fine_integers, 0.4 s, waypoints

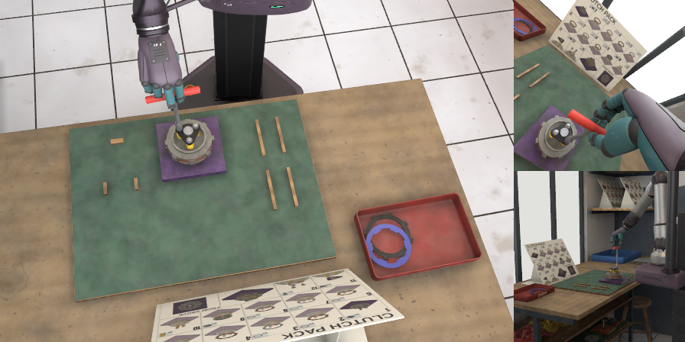R 473 -134 1062, 2 -1 -100, 97 24 2, 10, tips 15 33 124, 24 57 125, 6 58 125, -10 43 56, -22 42 51. Base. Camera 1056 -9 1949, -42 4 -90, 0 100 4
47305,-13438,106194,19197,24569,112,957,1535,3317,12412,2358,5744,12537,612,5805,12540,-995,4268,5608,-2203,4232,5083,0,0,0

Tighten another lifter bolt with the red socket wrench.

47099,-13100,106116,20544,23795,55,2512,1536,2086,12428,2374,7017,12548,639,7024,12553,-1000,4230,5707,-2137,4132,5227,-2,-1,-3
